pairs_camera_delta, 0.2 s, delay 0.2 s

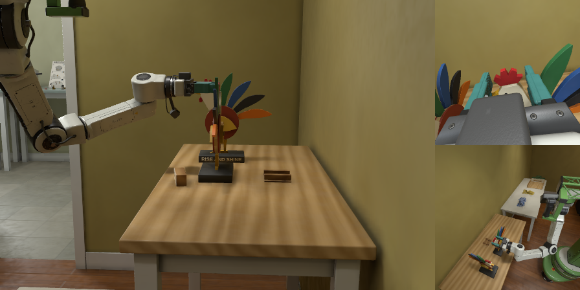R -6 -179 1477, 100 2 -6, -6 20 -98, 59. Base. Camera 1175, 0 -98 -19

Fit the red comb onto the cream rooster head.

position x=-1 y=-1 z=+0 rotation rx=-0.1 ry=+0.0 rz=+0.0 grip=+3 | base forward=+0 left=+0 turn_left=+0.0
